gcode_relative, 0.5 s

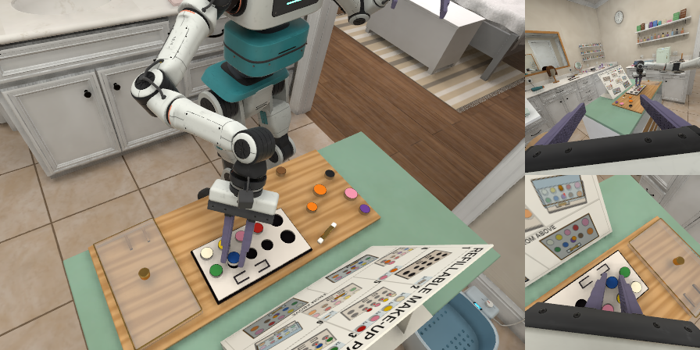R 543 -565 57, 24 -34 -91, -83 -56 0, 26. L 393 248 338, 49 -85 -19, -87 -49 -2, 128. Base. Camera 765 -779 706, -41 50 -76, 68 72 10

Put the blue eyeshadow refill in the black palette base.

T1 G91 G1 X0.8 Y1.3 Z-7.4 A0.0 B0.0 C0.0 S0.0
